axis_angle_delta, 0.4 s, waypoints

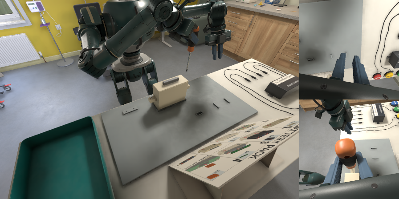R 430 112 350, -8 77 -63, 99 16 7, 31. L 415 327 210, 27 8 -96, 30 94 17, 17. Base. Camera 865 -293 571, -65 30 -70, 45 89 -3

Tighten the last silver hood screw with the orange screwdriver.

right position: 0.0 4.0 -4.6; rotation: 0.03 0.01 1.00 15.2; gripper: 0.0
left position: 0.0 0.0 -0.1; rotation: -0.23 0.56 -0.79 0.6
base: 0.0 0.1 0.0
